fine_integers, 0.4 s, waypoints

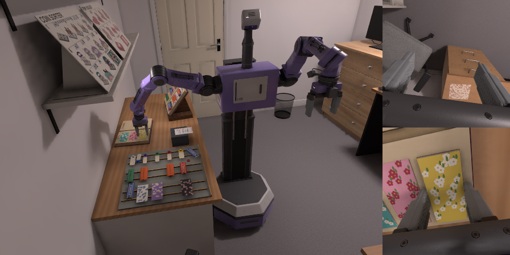R -36 -688 41, 0 0 -100, 5 100 0, 53. L 588 139 410, 0 0 -100, 0 100 0, 94. Base. Camera 1396 -439 884, -86 5 -51, 11 99 -8
-3592,-68782,4056,745,31401,-77,5343,58829,13852,41023,-3,31414,3,9400,0,0,0

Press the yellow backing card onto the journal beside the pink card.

-3634,-68799,4056,748,31404,-90,6843,58838,13887,41012,-11,31411,-7,9400,1,1,0
